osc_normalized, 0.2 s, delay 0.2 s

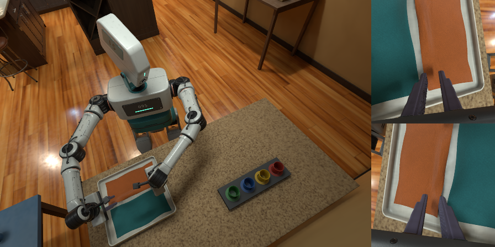R 533 -246 54, -40 13 -91, 91 20 -37, 24. L 488 -44 55, -31 -29 -91, -90 -21 38, 24. Base. Camera 842 141 995, -58 6 -81, 22 97 -8

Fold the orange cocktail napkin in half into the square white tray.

[-0.120, -0.068, 0.202, -0.004, 0.002, -0.001, -0.09, -0.138, 0.162, 0.152, 0.000, -0.004, 0.002, -0.27, 0.000, 0.000, 0.000]
